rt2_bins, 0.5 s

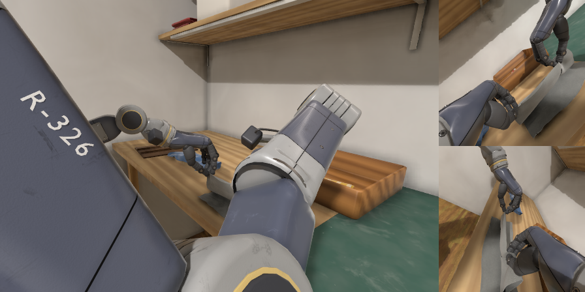R 543 -67 836, 4 14 -99, 27 95 14, 0, tips 16 42 121, 20 57 124, 4 57 124, -13 55 122, -28 56 109. L 521 105 836, 36 -9 -93, -90 22 -37, 0, tips 16 -41 122, 21 -54 124, 4 -54 124, -13 -51 122, -27 -53 109. Base. Camera 198 -392 1070, 56 78 -27, 81 -58 1

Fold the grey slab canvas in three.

0 113 126 106 128 128 128 254 128 128 128 128 128 128 128 128 128 128 128 128 128 128 128 113 126 106 129 135 128 255 128 128 128 128 128 128 128 128 128 128 128 128 128 128 128 128 128 128
